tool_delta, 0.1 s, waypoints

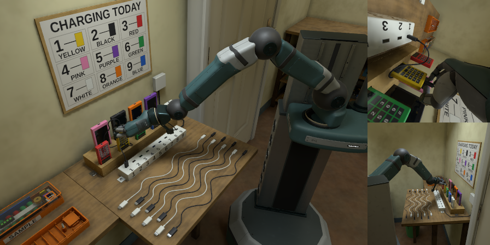R -239 611 805, -78 37 51, -55 -2 -83, 9, tips 18 30 106, 18 64 108, 7 44 72. Base. Camera 749, 0 59 81, 100 0 0

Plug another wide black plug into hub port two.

R499501491499499499506t499495501i499504500m500500502 B500500500
